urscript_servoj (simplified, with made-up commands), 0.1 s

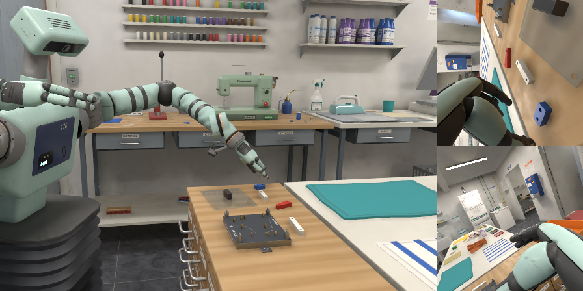R joints -10 70 75 144 -110 73 -99, 350 -308 331, 54 78 -30, 84 -54 10, 81, tips 13 -10 103, 18 89 104, 3 90 105. L joints 97 71 -94 95 67 -36 12, 665 259 52, 49 36 -79, -58 81 0, 38, tips 13 -5 104, 13 -73 105, 5 -37 63. Torso joints 192. Base. Camera 701 -960 411, -14 97 -22, 99 14 2
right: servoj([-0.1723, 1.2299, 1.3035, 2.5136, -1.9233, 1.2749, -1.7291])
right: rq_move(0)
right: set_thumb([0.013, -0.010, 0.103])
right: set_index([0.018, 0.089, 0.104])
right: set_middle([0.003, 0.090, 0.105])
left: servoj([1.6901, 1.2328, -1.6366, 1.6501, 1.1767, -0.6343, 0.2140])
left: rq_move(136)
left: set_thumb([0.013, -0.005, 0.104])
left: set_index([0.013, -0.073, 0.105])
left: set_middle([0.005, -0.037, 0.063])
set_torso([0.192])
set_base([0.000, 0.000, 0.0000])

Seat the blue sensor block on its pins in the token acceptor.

right: servoj([-0.1723, 1.2287, 1.3046, 2.5141, -1.9225, 1.2754, -1.7299])
left: servoj([1.6533, 1.2210, -1.6272, 1.6480, 1.1186, -0.6229, 0.2482])
left: rq_move(189)
left: set_thumb([0.013, -0.019, 0.104])
left: set_index([0.013, -0.060, 0.105])
left: set_middle([0.005, -0.036, 0.063])
set_base([0.000, 0.000, 0.0001])
